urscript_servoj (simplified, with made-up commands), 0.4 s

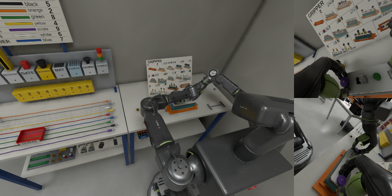R joints 71 42 -60 72 107 -91 -71, 516 -219 93, -2 0 -100, -16 99 1, 27, tips 14 25 123, 23 67 125, 5 67 125, -10 42 56, -22 42 51. L joints 86 4 -89 87 49 -98 100, 519 -48 94, 1 0 -100, -94 -34 -1, 24, tips 15 -27 124, 23 -65 125, 6 -65 124, -10 -43 56, -22 -42 51. Torso joints 351. Base. Camera -40 387 815, 65 -24 -72, -29 -96 7
right: servoj([1.2408, 0.7353, -1.0461, 1.2515, 1.8691, -1.5849, -1.2353])
right: rq_move(185)
right: set_thumb([0.014, 0.025, 0.123])
right: set_index([0.023, 0.067, 0.125])
right: set_middle([0.005, 0.067, 0.125])
right: set_ring([-0.010, 0.042, 0.056])
right: set_little([-0.022, 0.042, 0.051])
left: servoj([1.5047, 0.0669, -1.5535, 1.5236, 0.8586, -1.7154, 1.7474])
left: rq_move(192)
left: set_thumb([0.015, -0.027, 0.124])
left: set_index([0.023, -0.065, 0.125])
left: set_middle([0.006, -0.065, 0.124])
left: set_ring([-0.010, -0.043, 0.056])
left: set_little([-0.022, -0.042, 0.051])
set_torso([0.351])
set_base([0.000, 0.000, 0.0000])

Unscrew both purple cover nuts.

right: servoj([1.1793, 0.8839, -1.0328, 1.5210, 1.7241, -1.2960, -0.7180])
right: rq_move(186)
right: set_thumb([0.014, 0.026, 0.123])
right: set_ring([-0.010, 0.041, 0.058])
right: set_little([-0.022, 0.041, 0.052])
left: servoj([1.5164, 0.2221, -1.5621, 1.6519, 0.8819, -1.4003, 1.3393])
left: rq_move(194)
left: set_thumb([0.014, -0.027, 0.124])
left: set_index([0.022, -0.065, 0.125])
left: set_little([-0.021, -0.041, 0.052])
set_base([0.000, 0.000, 0.0002])
